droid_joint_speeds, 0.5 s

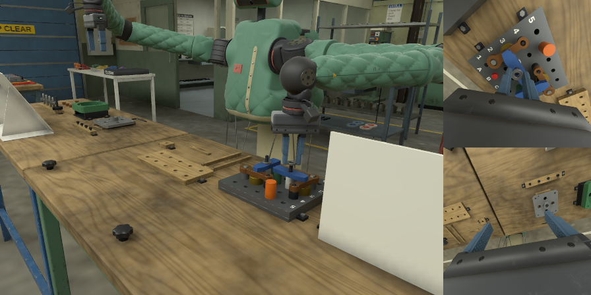R joints 106 48 -85 104 -75 104 -122, 737 -229 362, 0 0 -100, 0 -100 0, 110. L joints 68 91 -70 114 89 -88 71, 582 625 105, 0 0 -100, 74 -67 0, 22. Torso joints 665. Base. Camera 1212 1095 382, -61 -73 -31, -77 64 1

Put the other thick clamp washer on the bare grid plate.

[0.00, 0.00, 0.00, 0.00, 0.00, 0.00, 0.00, 0.00, -0.03, 0.00, -0.02, 0.00, -0.02, 0.04, 0.00, 1.00, 0.000, 0.000, 0.000, 0.000]
